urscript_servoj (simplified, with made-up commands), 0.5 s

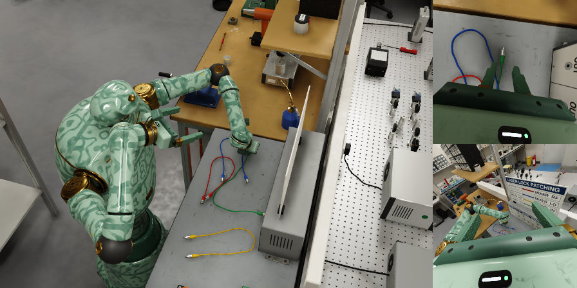R joints 116 39 -42 118 -113 86 19, 367 -47 565, 54 79 -29, 81 -58 -8, 110. L joints 104 46 -115 106 -146 118 105, 468 333 70, 4 51 -86, 99 -11 -2, 34. Torso joints 347. Base. Camera 752 -866 1475, -22 63 -75, 95 32 -1
right: servoj([2.0188, 0.6731, -0.7384, 2.0645, -1.9759, 1.4955, 0.3392])
right: rq_move(0)
left: servoj([1.8223, 0.7969, -2.0023, 1.8564, -2.5567, 2.0555, 1.8403])
left: rq_move(177)
set_torso([0.347])
set_base([0.000, 0.000, 0.0000])

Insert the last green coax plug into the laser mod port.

left: servoj([1.7800, 0.8259, -2.0020, 1.8186, -2.5633, 2.0334, 1.8713])
set_base([0.000, 0.000, -0.0001])
